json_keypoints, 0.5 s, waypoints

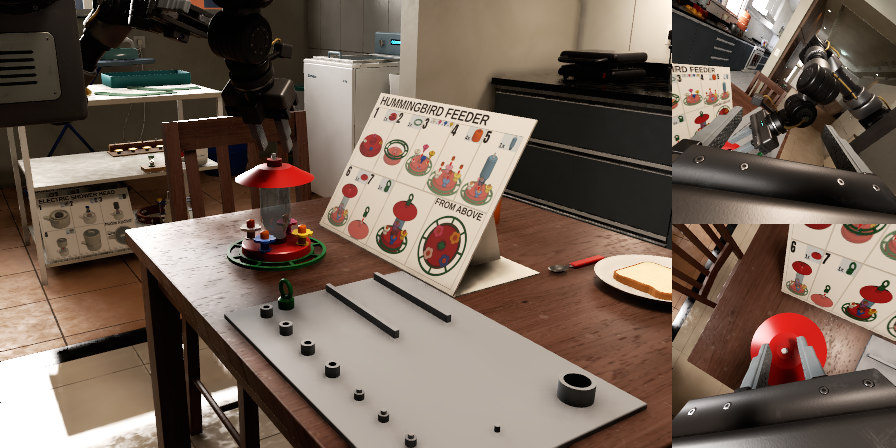R 493 -8 209, 43 26 -86, 52 -85 0, 36. L 444 98 411, 11 -99 -7, -92 -13 36, 110. Base. Camera -110 -943 422, 59 75 -31, 78 -62 0
{"right": {"points": [440.7, -39.3, 312.1, 478.0, 16.3, 208.6, 507.2, -31.8, 208.6]}, "left": {"points": [430.1, 216.5, 419.5, 383.5, 89.1, 434.6, 503.6, 106.0, 387.8]}, "base": [0.0, 0.0, 0.000]}

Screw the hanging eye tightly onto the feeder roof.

{"right": {"points": [424.9, -77.2, 309.4, 447.3, -35.7, 195.5, 487.3, -74.7, 203.1]}, "left": {"points": [429.8, 216.4, 419.7, 383.2, 89.0, 434.7, 503.3, 105.9, 387.9]}}
